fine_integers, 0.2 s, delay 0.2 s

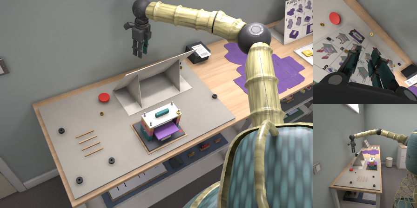R 893 -403 262, -1 0 -100, 27 -96 -1, 30. Base. Camera 130 248 1097, 43 -46 -78, -65 -76 10
89260,-40280,26233,-31083,-4249,206,2978,0,0,0

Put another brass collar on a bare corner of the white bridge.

92609,-40803,16555,-31378,-2202,39,2978,5,-3,-1
